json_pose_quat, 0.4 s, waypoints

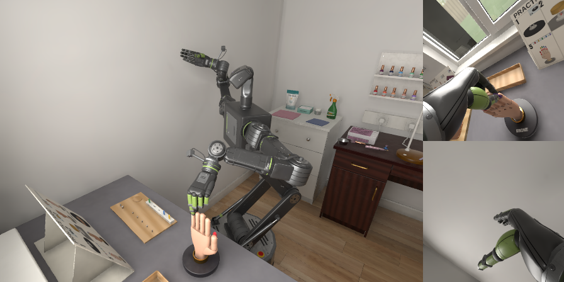R 273 -280 672, 88 39 27, 37 -92 13, 96, tips 15 -12 123, 21 106 124, 4 106 125, -13 107 122, -28 104 102. L 412 519 223, 13 16 -98, -66 -72 -21, 0, tips 14 -44 124, 16 -56 126, 7 -45 63, -10 -43 56, -22 -42 50. Base. Camera 535 1161 789, -25 -87 -42, -96 27 1
{"right": {"position": [0.273, -0.280, 0.672], "rotation": [0.111, -0.581, -0.166, -0.789], "gripper": 0.096, "thumb": [0.015, -0.012, 0.123], "index": [0.021, 0.106, 0.124], "middle": [0.004, 0.106, 0.125], "ring": [-0.013, 0.107, 0.122], "little": [-0.028, 0.104, 0.102]}, "left": {"position": [0.412, 0.519, 0.223], "rotation": [0.099, -0.928, 0.358, -0.034], "gripper": 0.000, "thumb": [0.014, -0.044, 0.124], "index": [0.016, -0.056, 0.126], "middle": [0.007, -0.045, 0.063], "ring": [-0.010, -0.043, 0.056], "little": [-0.022, -0.042, 0.050]}, "base": [0.000, 0.000, 0.000]}

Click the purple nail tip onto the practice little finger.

{"right": {"position": [0.273, -0.279, 0.673], "rotation": [0.111, -0.582, -0.166, -0.788]}, "left": {"position": [0.410, 0.518, 0.230], "rotation": [0.095, -0.928, 0.358, -0.031], "thumb": [0.016, -0.053, 0.120], "index": [0.018, -0.043, 0.122], "ring": [-0.011, -0.042, 0.056]}}
